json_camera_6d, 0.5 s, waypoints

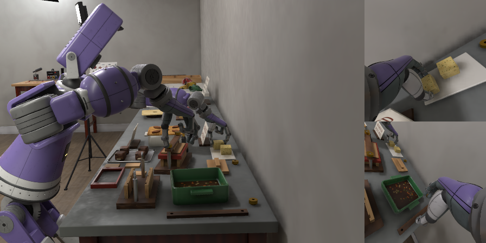R -10 57 1072, 3 98 20, 85 -13 51, 66, tips 15 6 125, 24 87 125, 6 87 125, -10 41 66. L 172 93 1725, 2 98 20, -100 4 -9, 44, tips 15 -15 125, 24 -74 125, 6 -74 125, -10 -41 58. Base. Camera 490, -3 -98 -20
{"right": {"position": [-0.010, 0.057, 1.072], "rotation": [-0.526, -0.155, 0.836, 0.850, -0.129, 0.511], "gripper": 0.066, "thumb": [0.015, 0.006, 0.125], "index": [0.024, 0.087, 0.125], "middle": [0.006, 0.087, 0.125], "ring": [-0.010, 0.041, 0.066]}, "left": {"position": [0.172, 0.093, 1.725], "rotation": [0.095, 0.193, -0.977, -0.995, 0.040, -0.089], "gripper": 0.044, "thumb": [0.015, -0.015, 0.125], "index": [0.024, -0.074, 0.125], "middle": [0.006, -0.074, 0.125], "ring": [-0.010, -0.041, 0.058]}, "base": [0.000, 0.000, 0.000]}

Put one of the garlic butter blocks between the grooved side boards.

{"right": {"position": [-0.010, 0.057, 1.071], "rotation": [-0.526, -0.155, 0.836, 0.850, -0.129, 0.511], "gripper": 0.066, "thumb": [0.015, 0.006, 0.125], "index": [0.024, 0.087, 0.125], "middle": [0.006, 0.087, 0.125], "ring": [-0.010, 0.041, 0.066]}, "left": {"position": [0.161, -0.018, 1.689], "rotation": [-0.159, 0.199, -0.967, -0.987, -0.009, 0.161], "gripper": 0.029, "thumb": [0.016, -0.026, 0.123], "index": [0.023, -0.068, 0.124], "middle": [0.006, -0.068, 0.123], "ring": [-0.010, -0.042, 0.056]}, "base": [0.000, 0.000, 0.000]}
